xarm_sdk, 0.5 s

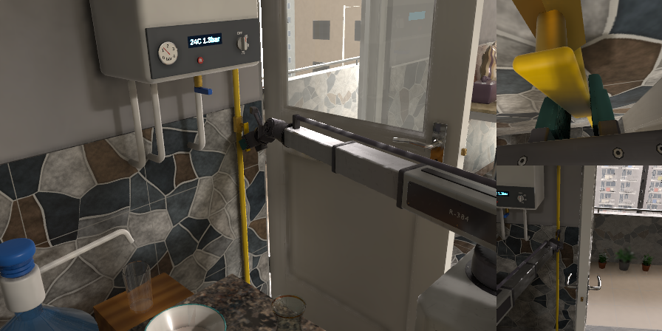R 1053 -204 929, 88 -2 -48, -1 -100 3, 22. Camera -180 876 1447, 70 -62 -35, -67 -74 -5
arm.set_servo_cartesian([1053.2, -204.1, 929.5, 176.0, -61.5, 3.0])
arm.set_gripper_position(198)

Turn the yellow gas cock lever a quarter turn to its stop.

arm.set_servo_cartesian([1052.2, -230.1, 934.5, 141.1, -55.1, 34.5])
arm.set_gripper_position(163)
